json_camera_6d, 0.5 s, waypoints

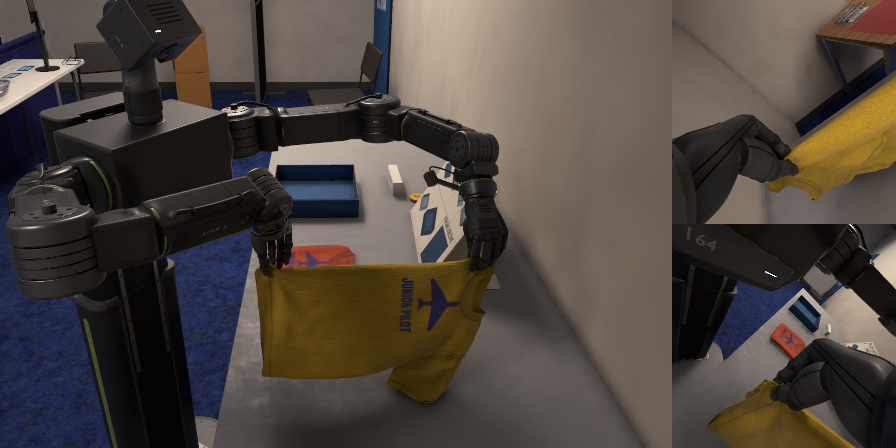R -123 74 1025, 0 89 46, -3 -45 89, 0, tips 13 31 105, 18 43 106, 3 43 105, -10 39 102, -23 40 92. L 245 70 1035, 0 89 46, -14 -46 88, 0, tips 13 -32 106, 18 -46 106, 5 -44 106, -11 -39 103, -23 -40 92. Base. Camera 808, 1 -89 -46
{"right": {"position": [-0.123, 0.074, 1.025], "rotation": [-1.000, 0.012, -0.027, -0.029, -0.455, 0.890], "gripper": 0.000, "thumb": [0.013, 0.031, 0.105], "index": [0.018, 0.043, 0.106], "middle": [0.003, 0.043, 0.105], "ring": [-0.010, 0.039, 0.102], "little": [-0.023, 0.040, 0.092]}, "left": {"position": [0.245, 0.070, 1.035], "rotation": [-0.990, 0.064, -0.124, -0.139, -0.456, 0.879], "gripper": 0.000, "thumb": [0.013, -0.032, 0.106], "index": [0.018, -0.046, 0.106], "middle": [0.005, -0.044, 0.106], "ring": [-0.011, -0.039, 0.103], "little": [-0.023, -0.040, 0.092]}, "base": [0.000, 0.000, 0.000]}

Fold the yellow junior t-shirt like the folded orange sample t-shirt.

{"right": {"position": [-0.125, 0.096, 1.094], "rotation": [-1.000, 0.011, -0.025, -0.027, -0.462, 0.886], "gripper": 0.000, "thumb": [0.018, 0.070, 0.080], "index": [0.015, 0.019, 0.092], "middle": [0.004, 0.031, 0.098], "ring": [-0.010, 0.039, 0.102], "little": [-0.023, 0.041, 0.092]}, "left": {"position": [0.245, 0.092, 1.104], "rotation": [-0.991, 0.054, -0.120, -0.131, -0.458, 0.879], "gripper": 0.000, "thumb": [0.018, -0.074, 0.079], "index": [0.015, -0.021, 0.094], "middle": [0.004, -0.031, 0.098], "ring": [-0.010, -0.039, 0.102], "little": [-0.023, -0.040, 0.092]}, "base": [0.000, 0.000, 0.001]}
